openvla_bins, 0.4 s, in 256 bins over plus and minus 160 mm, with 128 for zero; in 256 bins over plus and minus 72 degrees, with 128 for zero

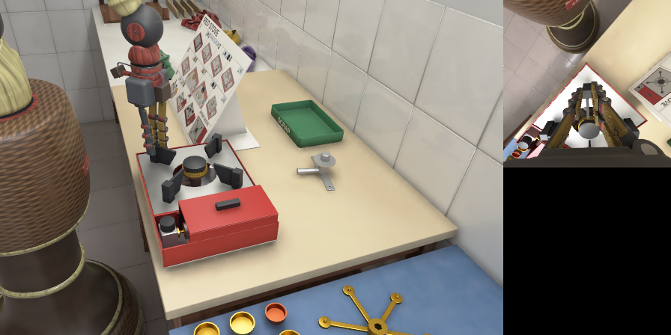R -231 -54 955, -5 81 58, 40 -51 76, 18. Base. Camera 632, 5 -81 -58

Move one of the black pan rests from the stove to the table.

130 97 134 128 128 128 17 128 128 128
